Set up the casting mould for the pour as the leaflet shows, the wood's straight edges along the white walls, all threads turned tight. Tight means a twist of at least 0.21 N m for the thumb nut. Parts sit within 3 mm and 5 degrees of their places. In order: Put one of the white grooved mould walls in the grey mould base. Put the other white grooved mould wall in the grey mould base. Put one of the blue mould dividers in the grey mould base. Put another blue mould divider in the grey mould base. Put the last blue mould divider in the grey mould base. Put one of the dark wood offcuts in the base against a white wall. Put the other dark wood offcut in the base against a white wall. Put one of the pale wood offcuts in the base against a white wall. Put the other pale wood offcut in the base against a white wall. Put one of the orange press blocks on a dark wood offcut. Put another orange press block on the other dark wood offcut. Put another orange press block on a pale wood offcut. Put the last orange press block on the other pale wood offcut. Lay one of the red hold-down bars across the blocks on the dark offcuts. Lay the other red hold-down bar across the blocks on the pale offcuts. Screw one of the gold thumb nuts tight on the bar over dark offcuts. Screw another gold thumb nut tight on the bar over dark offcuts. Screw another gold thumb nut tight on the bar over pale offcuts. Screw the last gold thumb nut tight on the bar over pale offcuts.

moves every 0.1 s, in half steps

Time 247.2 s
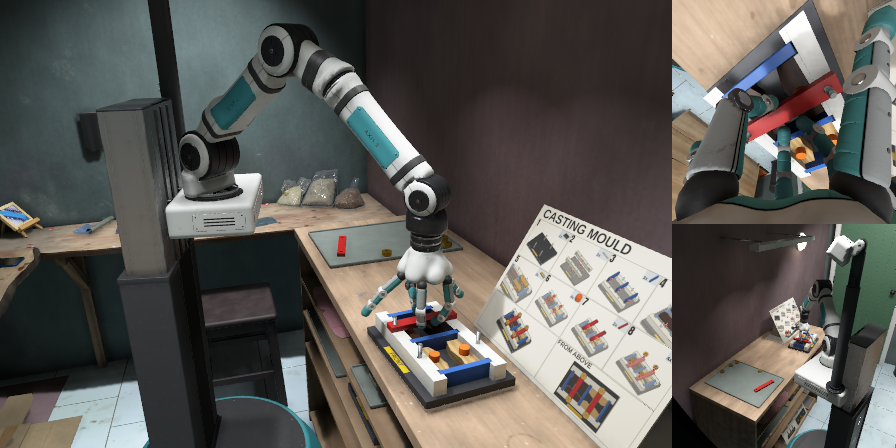C519 R537629471499600501535502406033t500475647i607465634m514520647r486520647l389464630e473502514

R489436529500498500500t500499500m501501500r499501500l498499499
R476446575
R467464610500492500500i504499496
R463480622500482500500
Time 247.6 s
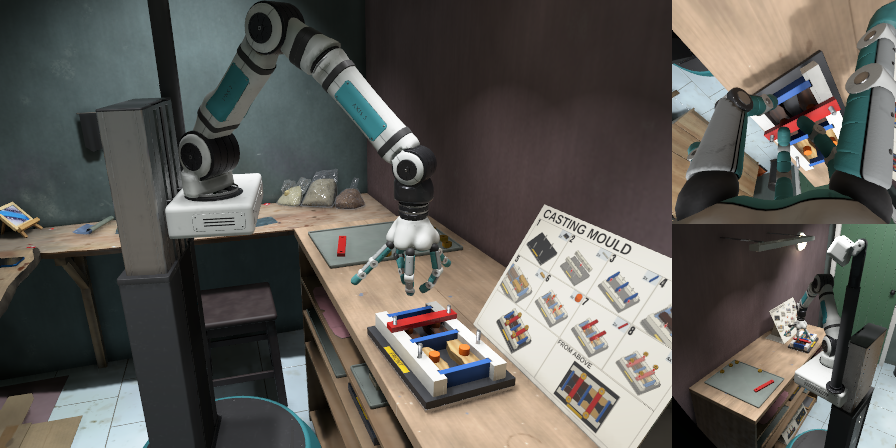C519 R533619485500600501538501407035t500474647i609465632m515521647r485520647l387463629e466491524

R460490625500476500500
R460496625500472500500
R461500622502468499500
R461502622502466499500
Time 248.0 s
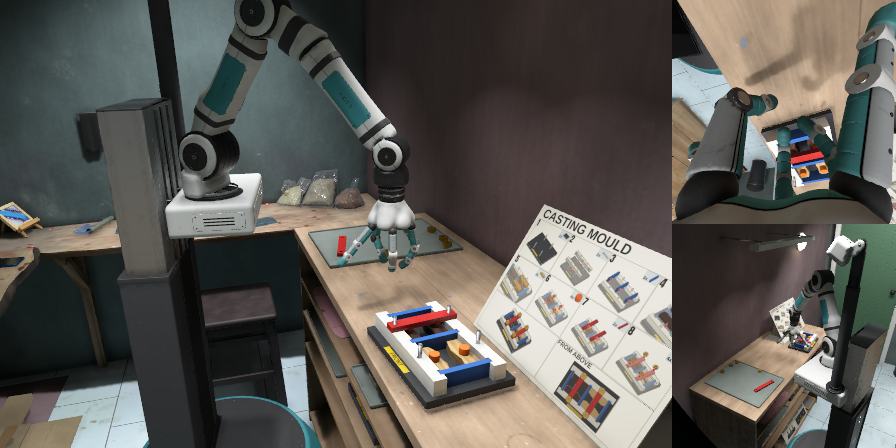C519 R524619516500600500559500419036t500474647i609465633m515521647r485521647l387463629e459482537

R461504624502466499500
R461506624501464502500
R461508622501462502500
R461510622502462499500
